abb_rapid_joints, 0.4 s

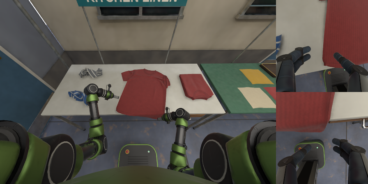R joints 18 -17 117 42 -102 76, 374 -232 808, 17 1 -99, 2 -100 0, 56, tips 0 -37 146, 12 35 147, -12 37 147. L joints 13 6 112 50 -110 75, 541 221 933, 41 -10 -91, -24 -97 0, 60, tips 0 40 145, 12 -38 146, -12 -38 147. Torso joints 637. Base. Head 0 55. Camera 105 0 1632, 57 0 -82, 0 -100 0
T_ROB_R: MoveAbsJ [18.1,-17.2,116.5,41.9,-102.1,75.6], vmax, fine, tool0;
T_ROB_R: g_MoveTo 55.7;
T_ROB_R: Set_thumb [0.0,-36.8,145.8];
T_ROB_R: Set_index [11.5,35.0,147.0];
T_ROB_R: Set_middle [-11.5,37.0,146.5];
T_ROB_L: MoveAbsJ [13.4,5.9,111.9,49.7,-109.6,74.5], vmax, fine, tool0;
T_ROB_L: g_MoveTo 60.5;
T_ROB_L: Set_thumb [0.0,39.8,145.0];
T_ROB_L: Set_index [11.5,-37.7,146.4];
T_ROB_L: Set_middle [-11.5,-37.9,146.6];
Set_torso [637.0];
Set_base [0.0,0.0,0.0];
Set_head [0.0,55.0];

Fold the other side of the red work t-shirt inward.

T_ROB_R: MoveAbsJ [18.5,-17.2,117.0,42.0,-102.3,75.3], vmax, fine, tool0;
T_ROB_R: g_MoveTo 60.0;
T_ROB_R: Set_thumb [0.0,-39.3,145.8];
T_ROB_R: Set_index [11.5,37.6,146.9];
T_ROB_R: Set_middle [-11.5,38.1,146.5];
T_ROB_L: Set_thumb [0.0,40.1,145.0];
T_ROB_L: Set_index [11.5,-37.8,146.3];
T_ROB_L: Set_middle [-11.5,-38.1,146.5];
Set_base [-0.1,0.0,0.0];
Set_head [0.0,54.8];
